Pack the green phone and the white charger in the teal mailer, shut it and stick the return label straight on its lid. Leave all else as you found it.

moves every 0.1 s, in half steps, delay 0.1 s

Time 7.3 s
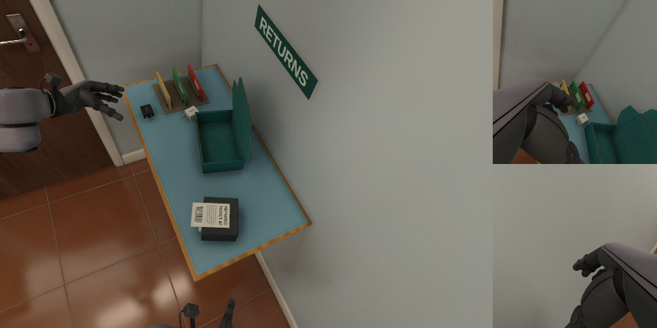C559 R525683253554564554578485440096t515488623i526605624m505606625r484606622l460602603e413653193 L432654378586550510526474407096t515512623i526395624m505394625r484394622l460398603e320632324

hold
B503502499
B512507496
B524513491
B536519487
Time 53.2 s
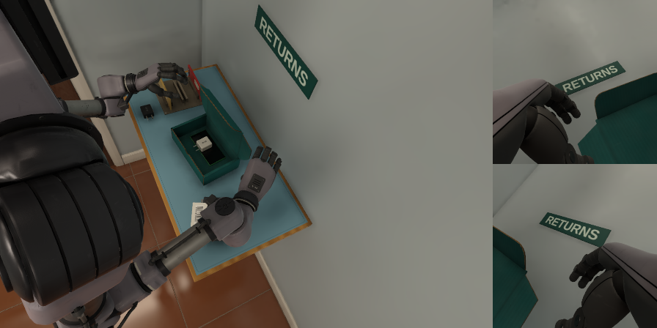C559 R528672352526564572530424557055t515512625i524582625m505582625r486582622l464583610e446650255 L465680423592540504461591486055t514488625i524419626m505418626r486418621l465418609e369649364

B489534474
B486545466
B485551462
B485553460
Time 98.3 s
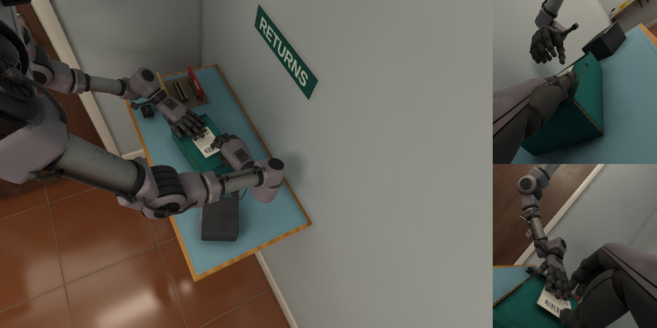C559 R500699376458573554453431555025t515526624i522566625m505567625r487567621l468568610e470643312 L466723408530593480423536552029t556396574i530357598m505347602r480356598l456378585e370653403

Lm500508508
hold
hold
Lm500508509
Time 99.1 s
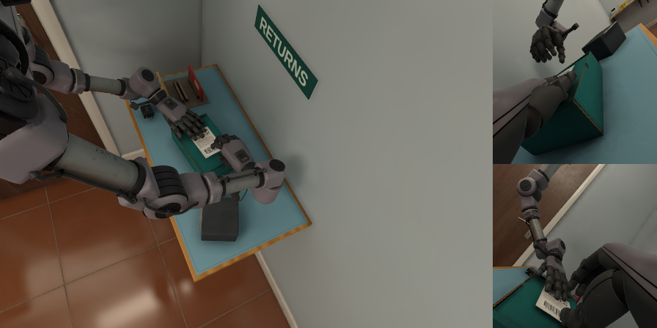C559 R500699376457572555453431555025t515527624i522566625m505567625r487567621l468568610e471643312 L465723408530593480423536552030t556396574i530357597m505346602r480355597l456378585e370653403

hold
R500498497t500498500i500503500m500502500r500503500l499502500 L495512496i500502502m500508508
R502492488t500495500i501506500m500506500r499506500l499506500 L502510488i500501500
R505484473t500491500i501509500m500509500r499509500l498509500 L508510481m500508508
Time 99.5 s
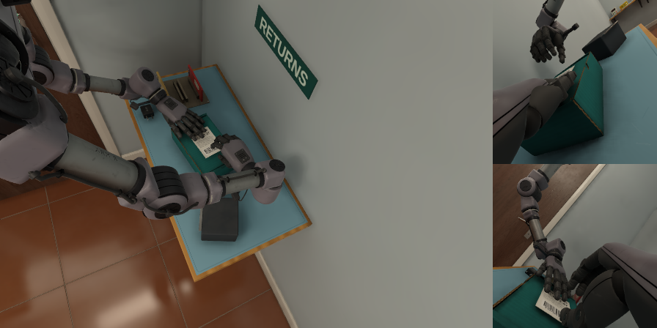C559 R501698375457572555453431555027t515526624i522568625m505568625r487568621l467569610e470643312 L466723408530593480423536552029t556396574i530358599m505347602r480356598l456378585e370653403

R511472452t500489500i501510500m500511500r499510500l498510500 L513512472i500500499
R515462435t500489500i501511500m500511500r499511500l498509500 L517512467i500499498
R517454426t500489500i501511500m500511500r499511500l498507500 L518512466i500499498m500506507r500502503
R517452426t500489500i501510500m500510500r499510500l499507500 L519512464i500499497m500506506
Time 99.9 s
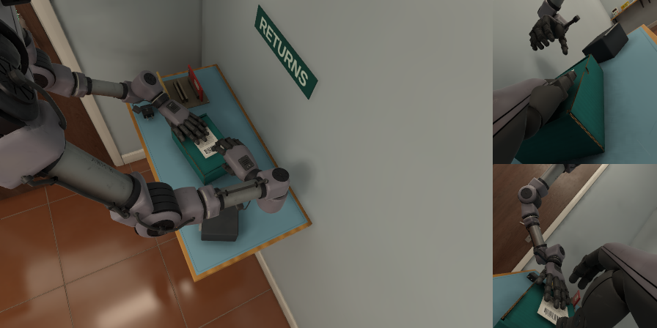C559 R503692365458572555453431555053t515513624i524581625m505581625r486581622l465581610e469644303 L469723403531593480423537552028t556396574i530358599m505348603r480357599l456378585e372653400

R517452426t500493500 L521512463i500499497r500502502
R517458433 L521510465i500498496m500506506r500501501
R511468449l499503499 L520510467i500497495r501500500
R508478465 L520510467i500497493r500501502
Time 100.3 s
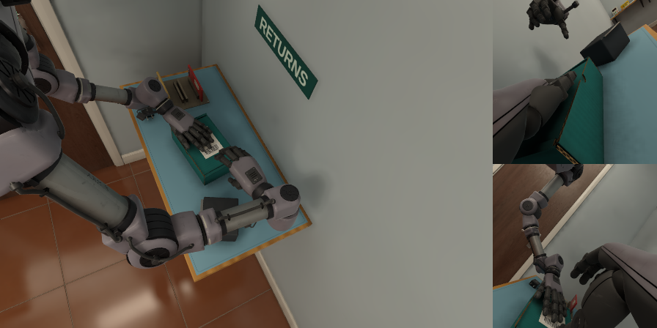C559 R507682350458572555453431555069t515505624i524589625m505589625r485589622l464587610e469643288 L473723396530593480423536552029t556396574i530358598m505347603r480356598l456378585e376653396

R505490481 L520508467i500496493m500506506r500501501
L518502468r500502502
L512482476i500501502m500506506r500503503
L503462487i500501503r500501501
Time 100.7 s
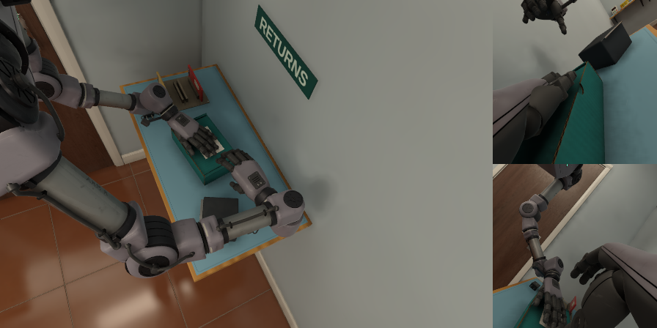C559 R507680347457572555453431555070t515504624i524589625m505589625r485589622l463590609e470642283 L478722390529594481422535552030t556396574i531354592m505349604r480357600l456378585e379653392

L482450506i500502504m500501501r500498498
R499500502 L463444526i500502503m500496496
L440446538m500495495r500497496
L426444545i500501501m500496496r500497496
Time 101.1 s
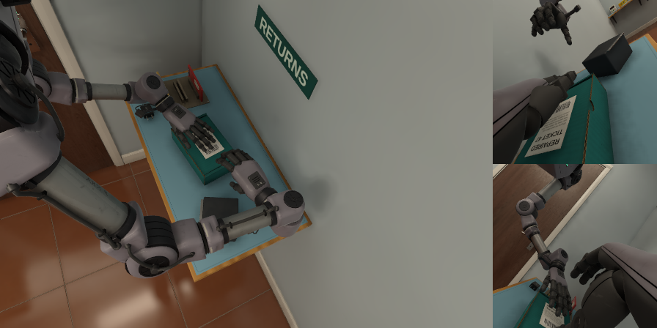C559 R507680347457572555453431555070t515504624i524589625m505589625r485589622l463590609e470642283 L473711392527594482422533553028t556396574i530356597m505350605r480357600l456378585e373653390

L422444547m500498498
L428446546m500499499
L444458536
L461472525
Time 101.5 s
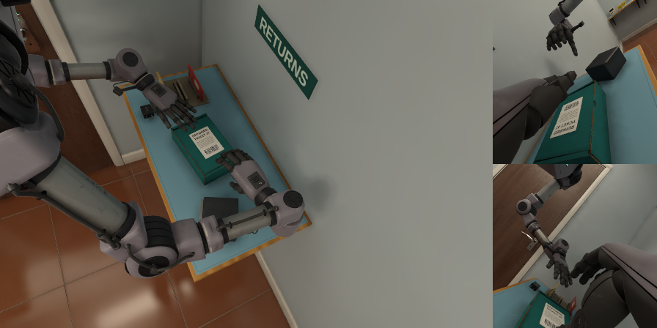C559 R507680347457572555453430555070t515504624i524589625m505589625r485589622l463590609e470642283 L457700402527595482422533553029t556396574i530357597m505347602r480358601l456378585e356650398

L481486510
hold
L500500500
hold
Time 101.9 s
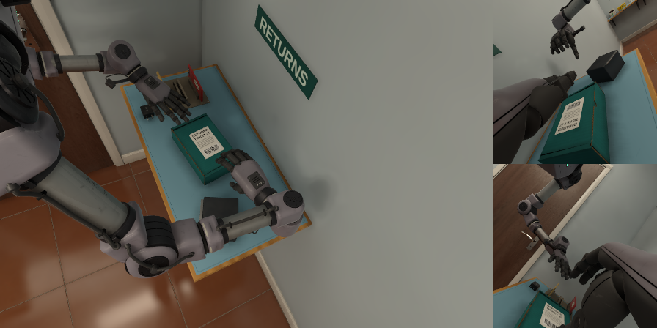C559 R507680347457572555453431555070t515504624i524589625m505589625r485589622l463590609e470642283 L453697404527594482422533553030t556396574i530357597m505347602r480358601l456378585e350649402

hold
hold
hold
R503500500
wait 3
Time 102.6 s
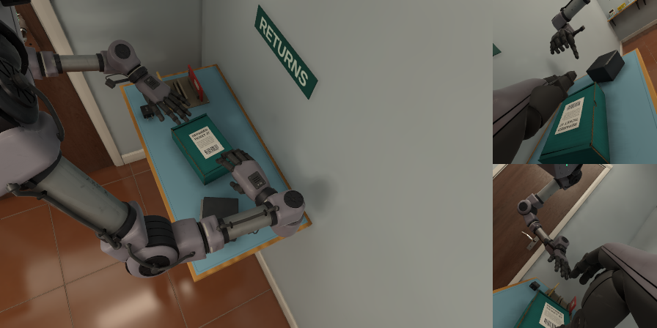C559 R508680347457572555453431555070t515504624i524589625m505589625r485589622l463590609e470642284 L453697404527595482422533553030t556396574i530357597m505347602r480358601l456378585e350649402

hold
hold
hold
hold
